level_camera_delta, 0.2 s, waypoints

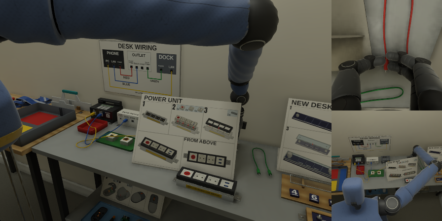R 297 588 955, -4 100 6, 40 -4 92, 2, tips 0 -14 159, 15 7 161, -15 13 160. Base. Camera 593, 0 38 92, 100 0 0

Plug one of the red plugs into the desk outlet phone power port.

R499503500500500500506t500497500i500508499m500503501
